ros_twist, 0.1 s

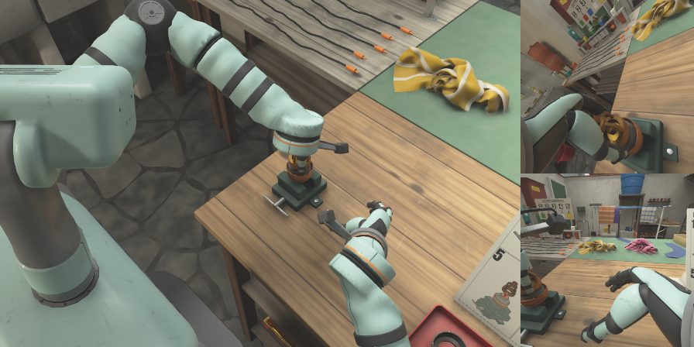R 473 -82 130, 18 68 -71, 96 -26 0, 72, tips 12 -3 104, 18 81 105, 4 81 105. L 524 99 114, 0 -1 -100, -66 -75 1, 52, tips 13 -7 104, 18 -72 105, 3 -71 106. Base. Camera 62 -325 839, 40 48 -78, 72 -69 -6

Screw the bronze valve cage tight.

right_twist: {linear: {x: 0.000, y: 0.000, z: 0.000}, angular: {x: 0.00, y: 0.00, z: 0.00}}
right_gripper: {position: 0.072}
right_thumb: {thumb_x: 0.000, thumb_y: 0.000, thumb_z: 0.000}
right_index: {index_x: 0.000, index_y: 0.000, index_z: 0.000}
right_middle: {middle_x: 0.000, middle_y: 0.000, middle_z: 0.000}
left_twist: {linear: {x: -0.005, y: 0.005, z: 0.003}, angular: {x: 0.01, y: -0.01, z: 2.00}}
left_gripper: {position: 0.052}
left_thumb: {thumb_x: 0.000, thumb_y: 0.000, thumb_z: 0.000}
left_index: {index_x: 0.000, index_y: 0.000, index_z: 0.000}
left_middle: {middle_x: 0.000, middle_y: 0.000, middle_z: 0.000}
cmd_vel: {linear: {x: 0.000, y: 0.000}, angular: {z: 0.00}}
